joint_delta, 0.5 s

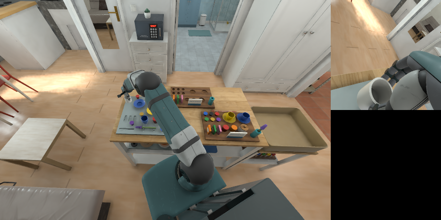R joints -10 58 73 10 0, 762 145 916, 2 1 -100, 98 18 2, 46, tips 15 16 124, 21 77 126, 4 76 125. Torso joints 700. Base. Head -24 53. Camera 8 143 1644, 55 -24 -80, -40 -91 0

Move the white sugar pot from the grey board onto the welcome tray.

R590396657447502485t502509499i500494499m501499499
